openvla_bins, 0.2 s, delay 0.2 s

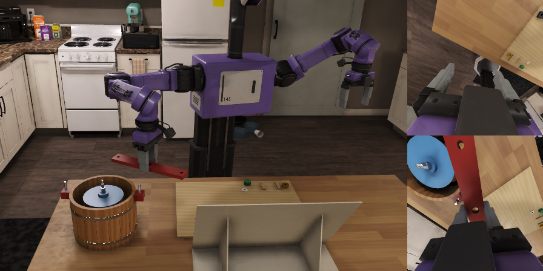R -173 90 1218, -3 91 42, 40 -37 84, 40. L 560 -122 1448, -3 91 41, -93 13 -35, 94. Base. Camera 1695, 3 -91 -41

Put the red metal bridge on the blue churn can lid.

96 133 117 129 106 118 92 128 128 128 128 128 128 255 128 128 128
